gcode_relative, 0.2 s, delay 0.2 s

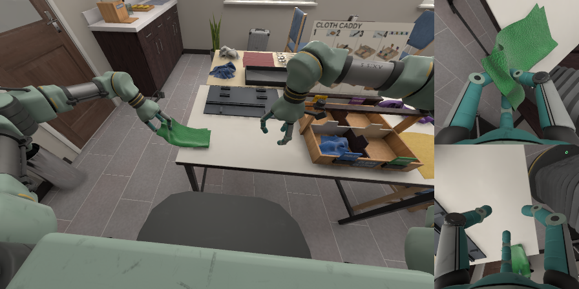R 475 -176 135, 0 0 -100, -66 76 0, 59, tips 0 -38 147, 33 19 147, -32 18 147. L 540 266 52, -1 -49 -87, -1 -87 49, 0, tips 0 11 144, 5 -3 142, -5 -4 143. Base. Head 5 52. Camera 101 7 530, 61 5 -79, 9 -100 0

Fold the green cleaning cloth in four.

T1 G91 G1 X-2.5 Y-3.9 Z1.0 A0.0 B0.0 C-0.3 S59.6
T2 G91 G1 X0.1 Y3.1 Z1.2 A0.0 B0.0 C0.0 S6.2
